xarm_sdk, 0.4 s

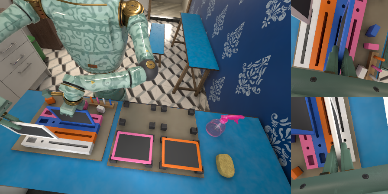R 591 -134 201, -2 39 -92, 100 1 -1, 7. L 490 27 177, 0 -39 -92, -100 0 0, 7. Base. Camera 775 363 724, -62 -1 -79, -11 99 7
right.set_servo_cartesian([590.6, -133.9, 200.7, -179.3, -22.8, 90.5])
right.set_gripper_position(58)
left.set_servo_cartesian([489.8, 26.8, 176.9, 179.8, -22.8, -89.8])
left.set_gripper_position(58)
base.move(0.0, 0.0, 0.0)

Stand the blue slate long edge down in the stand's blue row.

right.set_servo_cartesian([597.5, -132.9, 199.7, -179.8, -22.7, 90.5])
right.set_gripper_position(0)
left.set_servo_cartesian([494.1, 20.5, 175.4, 180.2, -23.1, -89.8])
left.set_gripper_position(0)
base.move(0.0, 0.1, 0.0)
